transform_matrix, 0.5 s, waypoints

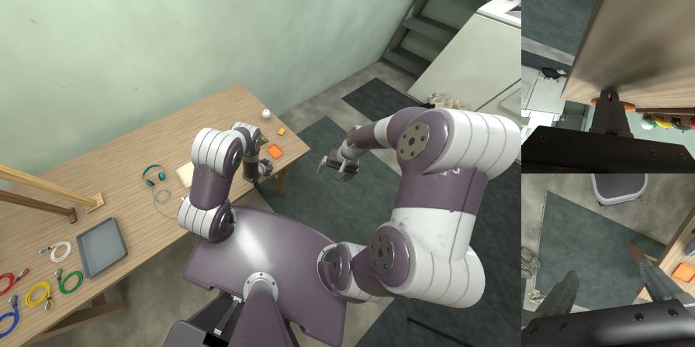R 397 -142 243, 0 0 -100, 0 100 0, 94. L 488 142 19, 75 -18 -64, 23 97 -1, 3. Camera 2 22 860, 43 15 -89, 34 -94 0
right matrix: -1.000 0.001 -0.002 0.397 0.001 1.000 -0.001 -0.142 0.002 -0.001 -1.000 0.243; gripper: 0.094
left matrix: -0.624 0.228 0.748 0.488 0.142 0.974 -0.178 0.142 -0.769 -0.005 -0.640 0.019; gripper: 0.003

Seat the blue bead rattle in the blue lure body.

right matrix: -1.000 0.000 -0.002 0.397 0.000 1.000 -0.002 -0.142 0.002 -0.002 -1.000 0.243
left matrix: -0.713 0.084 0.696 0.488 0.050 0.996 -0.070 0.154 -0.700 -0.015 -0.714 0.067
